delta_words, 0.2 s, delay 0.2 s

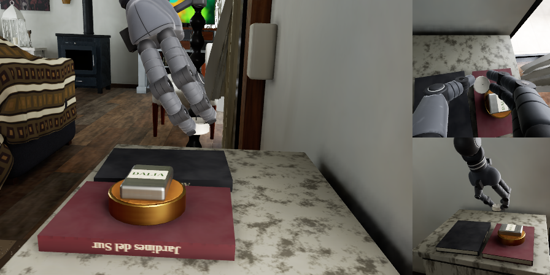R -6 102 507, 49 85 -20, -20 -11 -97, 26, tips 0 -25 177, 15 20 177, -15 28 179. Camera 238, 1 26 96, 100 -4 0

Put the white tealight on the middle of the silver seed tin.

R left 44 down 8 near 48 cw 3 close 13t500502500i500503501m500493498
